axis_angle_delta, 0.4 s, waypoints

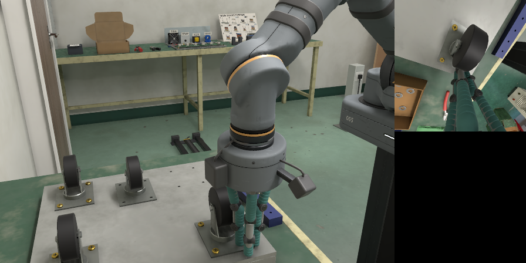R 539 209 825, -4 -9 -99, -35 -93 10, 14. Base. Camera 754 652 1215, -26 -90 -36, -96 29 -2

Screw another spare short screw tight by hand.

position: 0.1 0.0 0.0; rotation: -0.06 -0.20 -0.98 2.6; gripper: 2.9
base: 0.0 0.0 0.0
